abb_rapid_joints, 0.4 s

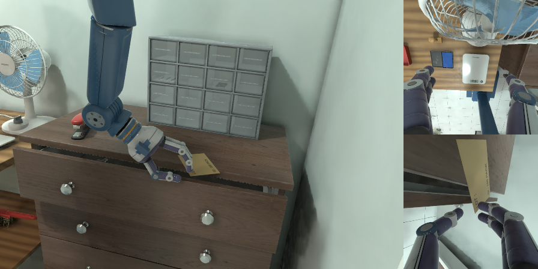R joints 124 49 113 -139 -66 158, 450 -573 7, 23 -75 -62, 17 -59 79, 26, tips 0 -22 146, 12 21 146, -12 21 146. L joints 133 0 63 0 -69 90, 659 225 229, 0 0 -100, 0 -100 0, 126, tips 0 75 145, 12 -74 147, -12 -74 147. Torso joints 744. Camera -162 -732 351, 92 18 -36, 22 -97 8
T_ROB_R: MoveAbsJ [123.5,49.1,113.0,-139.0,-66.2,157.7], vmax, fine, tool0;
T_ROB_R: g_MoveTo 25.9;
T_ROB_R: Set_thumb [0.0,-22.3,145.6];
T_ROB_R: Set_index [11.5,20.8,146.5];
T_ROB_R: Set_middle [-11.5,20.7,146.5];
T_ROB_L: MoveAbsJ [133.1,0.0,62.8,0.0,-69.4,90.0], vmax, fine, tool0;
T_ROB_L: g_MoveTo 126.1;
T_ROB_L: Set_thumb [0.0,75.1,145.4];
T_ROB_L: Set_index [11.5,-74.1,146.5];
T_ROB_L: Set_middle [-11.5,-74.1,146.5];
Set_torso [743.7];

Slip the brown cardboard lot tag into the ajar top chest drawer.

T_ROB_R: MoveAbsJ [122.9,48.3,108.6,-137.6,-62.8,155.5], vmax, fine, tool0;
T_ROB_R: g_MoveTo 24.0;
T_ROB_R: Set_thumb [0.0,-19.9,145.6];
T_ROB_R: Set_index [11.5,18.5,146.5];
T_ROB_R: Set_middle [-11.5,18.3,146.5];
